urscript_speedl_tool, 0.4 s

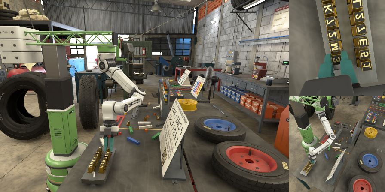R -190 514 832, -1 94 -35, -100 1 4, 17. Base. Camera 588, 0 25 97, 100 -1 0

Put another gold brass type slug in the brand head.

speedl(in_tool([-0.005, 0.000, 0.012, -0.02, -0.01, -0.01]), a=5)
rq_move(254)
set_base([0.000, 0.000, 0.000])
